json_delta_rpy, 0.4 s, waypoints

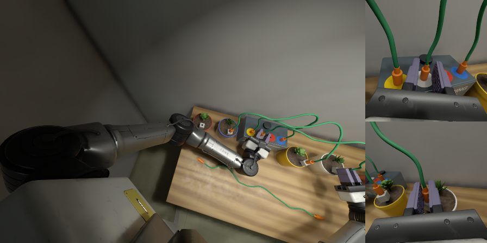R 673 -415 142, 66 75 1, 75 -66 -1, 13. L 582 -99 120, 99 15 1, 15 -99 0, 27. Head 45 69. Camera 200 39 729, 26 25 -93, 71 -71 0

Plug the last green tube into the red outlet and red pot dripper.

{"right": {"position": {"x": -0.8, "y": 0.1, "z": 1.7}, "rotation": {"roll": -0.6, "pitch": 0.6, "yaw": -0.3}, "grip": 0.30}, "left": {"position": {"x": -0.3, "y": 1.2, "z": 3.0}, "rotation": {"roll": 0.1, "pitch": 0.2, "yaw": 0.0}, "grip": 0.30}, "head": {"pan": 0.2, "tilt": -0.1}}
